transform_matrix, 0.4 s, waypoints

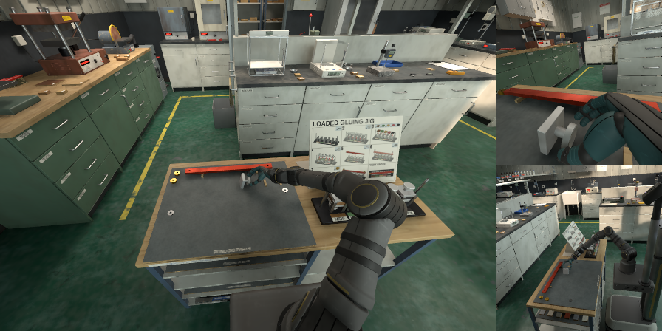R 590 81 38, -3 79 -61, 100 4 0, 45, tips 12 10 105, 18 68 105, 3 68 106. Base. Camera 23 150 632, 74 -8 -67, -10 -99 0
matrix: -0.019 0.999 -0.031 0.590 0.613 0.036 0.789 0.081 0.790 -0.004 -0.613 0.038; gripper: 0.045; thumb: 0.012 0.010 0.105; index: 0.018 0.068 0.105; middle: 0.003 0.068 0.106
base: 0.000 0.000 0.000

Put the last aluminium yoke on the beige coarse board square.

matrix: -0.026 0.999 -0.024 0.591 0.617 0.035 0.787 0.089 0.787 0.005 -0.617 0.032; thumb: 0.013 0.010 0.105
base: 0.000 -0.001 0.000
